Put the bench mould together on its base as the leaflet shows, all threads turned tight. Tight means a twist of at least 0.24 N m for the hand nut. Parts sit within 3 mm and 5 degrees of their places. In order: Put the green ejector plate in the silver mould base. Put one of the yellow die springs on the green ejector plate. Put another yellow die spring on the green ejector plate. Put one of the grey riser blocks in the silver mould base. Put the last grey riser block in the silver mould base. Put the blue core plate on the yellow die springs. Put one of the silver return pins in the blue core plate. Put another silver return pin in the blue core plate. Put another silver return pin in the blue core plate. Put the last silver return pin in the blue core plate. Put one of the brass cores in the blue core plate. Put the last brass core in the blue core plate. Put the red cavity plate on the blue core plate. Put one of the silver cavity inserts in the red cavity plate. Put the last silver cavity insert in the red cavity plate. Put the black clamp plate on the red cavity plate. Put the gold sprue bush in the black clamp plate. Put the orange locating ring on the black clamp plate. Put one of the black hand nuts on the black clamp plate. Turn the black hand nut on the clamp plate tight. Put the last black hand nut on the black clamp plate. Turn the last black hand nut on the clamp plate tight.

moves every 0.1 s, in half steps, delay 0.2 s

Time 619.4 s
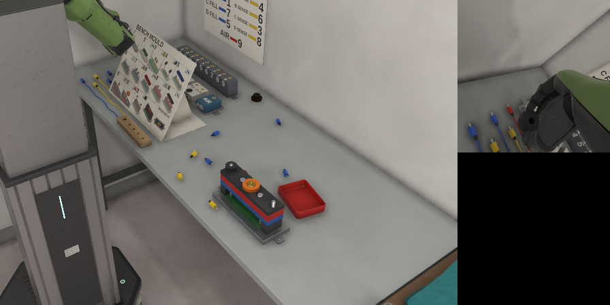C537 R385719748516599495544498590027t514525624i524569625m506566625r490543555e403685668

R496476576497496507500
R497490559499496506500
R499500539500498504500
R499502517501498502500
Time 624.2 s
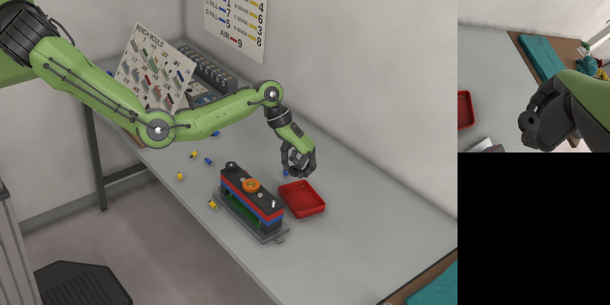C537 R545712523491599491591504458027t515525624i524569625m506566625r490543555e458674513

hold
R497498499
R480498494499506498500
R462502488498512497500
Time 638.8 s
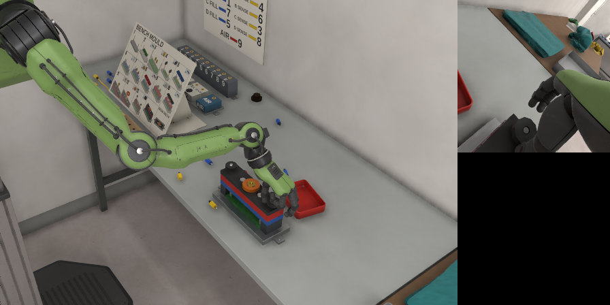C537 R536738517499600500582501442059t518506625i524580626m506580625r490540566e447685505

Rt500510500
R504498500500498500500t500511499
R509498504500496500500t500512499
R517496508500494500500t500512499
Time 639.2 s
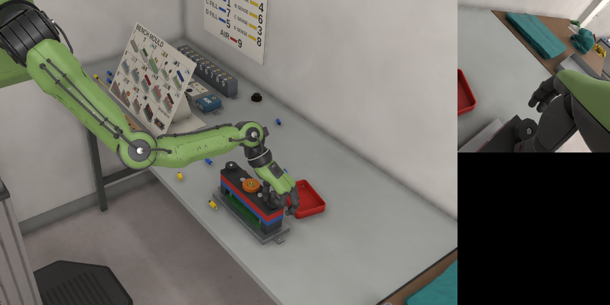C537 R536738518499600500582501443057t517508625i524580626m506580625r490540566e446685506

R523496507500492500500t500513499
R526498505500492500500t501515499
R525498499t499516499
R521498492500498500500t498517499
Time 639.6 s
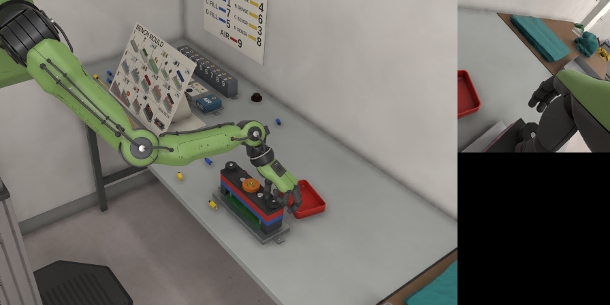C537 R539738520499600500585501447057t517507624i524580626m506580625r490540566e449684509

R517500485t495514499
R514500480499500498500t494509499
R510502478500504500500t493503499
R505502478500506500500t492498500
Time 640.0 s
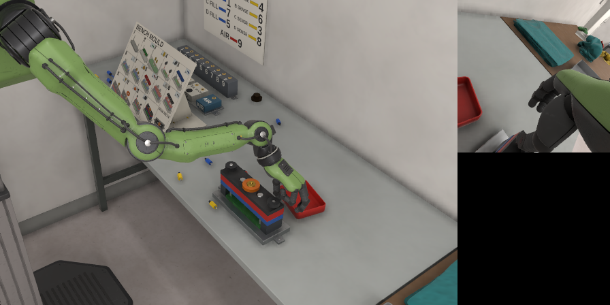C537 R543738519499600500585501448042t520523624i524580626m506580625r490540566e451682510

R500500481500506500500t495494501
R495500480500508500500t496492501
R490500480500510500500t498491501
R487500482500510500500t499490500
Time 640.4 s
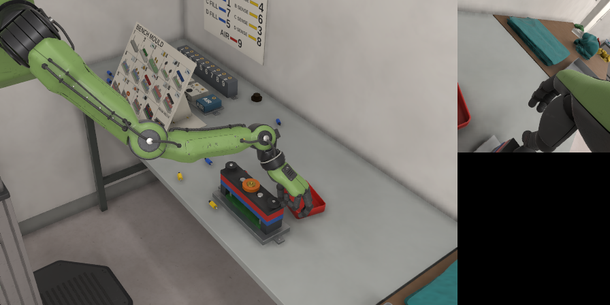C537 R544738513499600500582501443042t512523624i524580626m506580625r490540566e452680509

R483500487500510500500t500490500
R479502489500510500500t501489500
R478502495500508500500t501489501
R477500500500506500500t502488501
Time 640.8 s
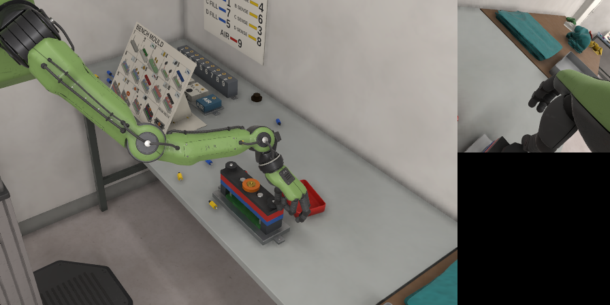C537 R542738510499600500578501438045t512520624i524580626m506580625r490540566e451681506

R478500506500504500500t502488501
R480500513t504489500
R485500518500498500500t505490500
R489500521500494500500t506493500
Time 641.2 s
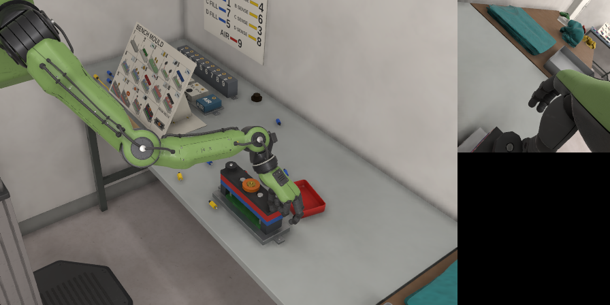C537 R537738510499600500576501435053t511512624i524580626m506580625r490540566e448683504

R495498522500492500500t506497500
R500498523500492500500t507500500
R506498522500490500500t505504500
R511500521500488500500t504506500
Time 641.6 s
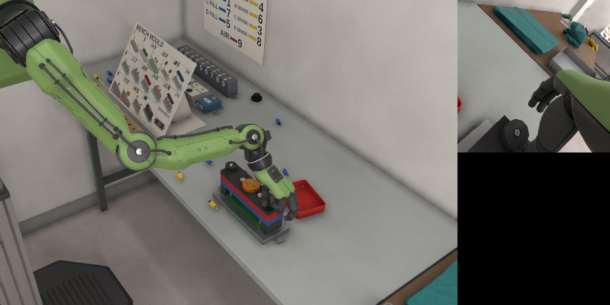C537 R536738514499600500579501439060t515505624i524580626m506580625r490540566e446685504

R514500519502490499500t504508501
R516498514502490499500t502509501
R518500510500492500500t501510500
R520500506500494500500t500512500
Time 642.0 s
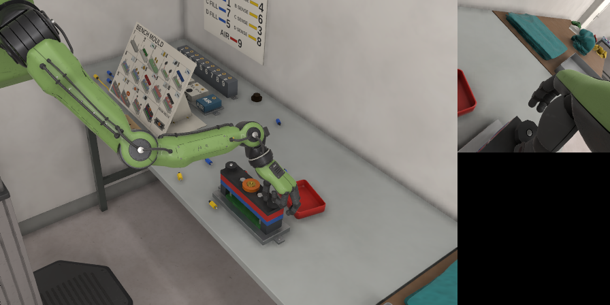C537 R538738519499600500584501445059t517506624i524580626m506580625r490540566e447685507

R522500498500496500500t500513500
R521500492t498513500
R518500487t496512499
R513502483t494510499
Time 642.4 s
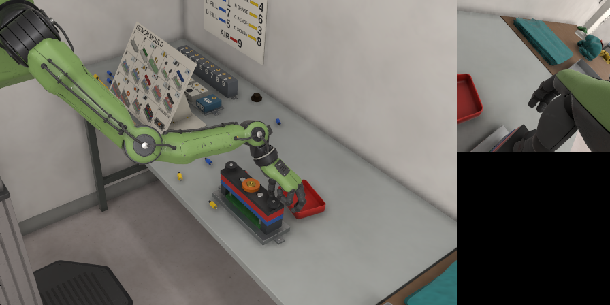C537 R542738520499600500586501448053t521512625i524580626m506580625r490540566e450683510

R510502478499502498500t493507499
R504502476500506500500t492503499
R497502476500508500500t492499499
R494502478498508501500t493495500
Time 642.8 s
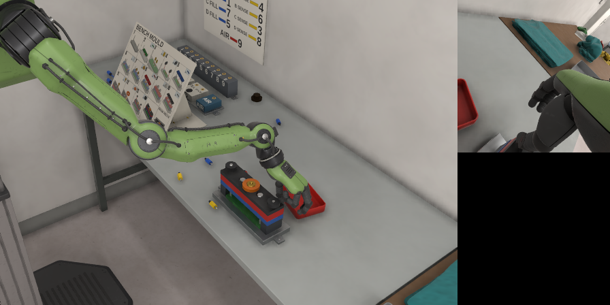C537 R545738516500600500585500447043t519522624i524580626m506580625r490540566e452681510

R490500480500508500500t496493500
R487500482500510500500t496491501
R483500487500510500500t499491501
R479500489500510500500t500491501
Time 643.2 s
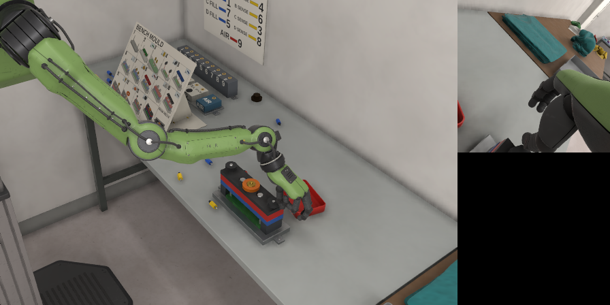C537 R543738511499600500580501440045t512520623i524580626m506580625r490540566e452681507

R478502495500508500500t501490501
R478502499500506500500t502489501
R480500505500504500500t503489500
R480500510t504489500
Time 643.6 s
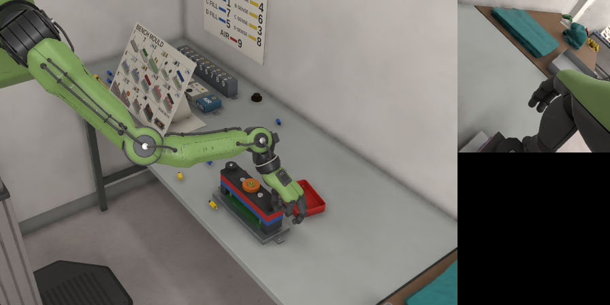C537 R539738509499600500576500436048t511517624i524580626m506580625r490540566e449682505

R484500517500498500500t506491500
R489498521500496500500t506494500
R495498522500492500500t506497500
R500498523500490500500t507500500
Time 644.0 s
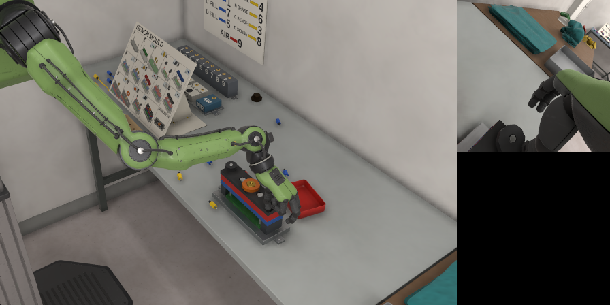C537 R536739511499600500577501436056t511509624i524580626m506580625r490540566e447685503

R506498525500490500500t507502501
R511498521502490499500t505505501
R514500519502490499500t504507501
R517500516500490500500t502509500
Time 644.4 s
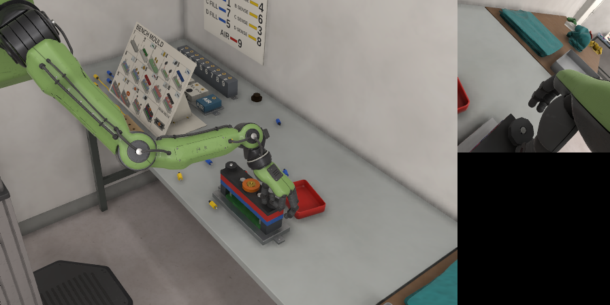C537 R536739517499600500582501442060t517505624i524580626m506580625r490540566e446685505

R520500509500492500500t501509500
R521500504500494500500t500511500
R521500499500496500500t499512500
R519500493t497513499
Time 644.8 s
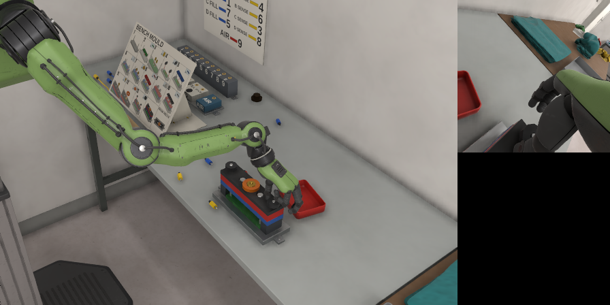C537 R539739519499600500585501447058t519507625i524580626m506580625r490540566e449684509

R518500487t496512499
R515500482t494510499
R510500478500502500500t493507499
R504502476500504500500t492503499
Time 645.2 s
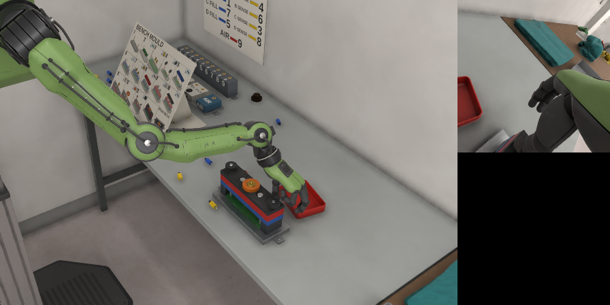C537 R544738518499600500585501448047t521518624i524580626m506580625r490540566e452681510

R497504476500506500500t492499499
R494502478500508500500t492496500
R490500480500510500500t495493501
R487502482500510500500t496491501
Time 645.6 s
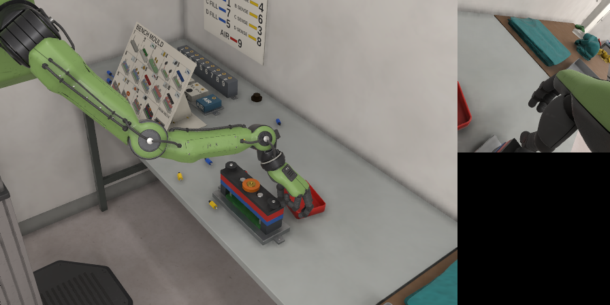C537 R544739513499600500583501444042t514523623i524580626m506580625r490540566e452680509

R483502487500510500500t499491501
R479500489500510500500t501491501
R478500495500508500500t501490501
R477500500498506501500t502490500
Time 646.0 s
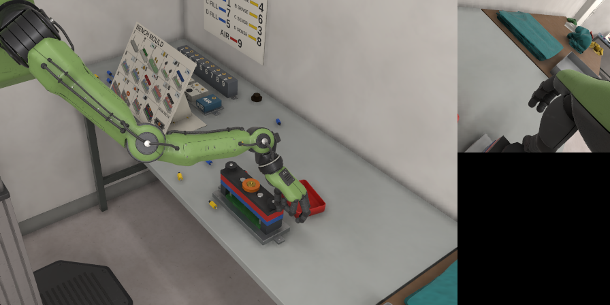C537 R541739510500600500578501438046t511519624i524580626m506580625r490540566e450682506

R478500506500504500500t503490500
R481500512500502500500t505490500
R486500516500498500500t506491500
R490500518500496500500t507494500
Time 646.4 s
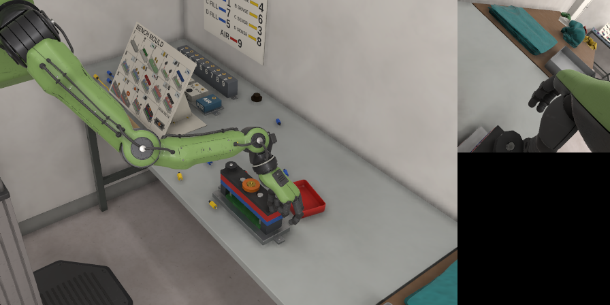C537 R538739510499600500576500435051t510514624i524580626m506580625r490540566e448684504

R495498522500492500500
R501498525500490500500t507499501
R506498525500490500500t507501501
R509498523502490499500t507504501
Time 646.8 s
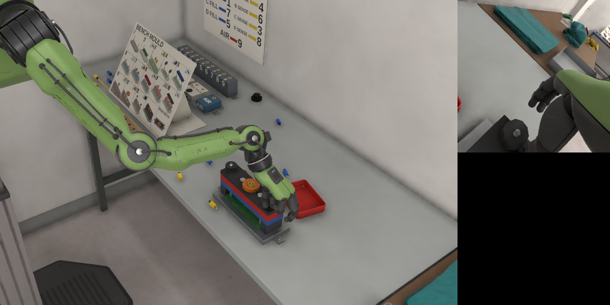C537 R535739513499600500579501439058t513507624i524580626m506580625r490540566e446685504

R508498514t506507500
Rt503508500
Rt502509500
Rt501510500
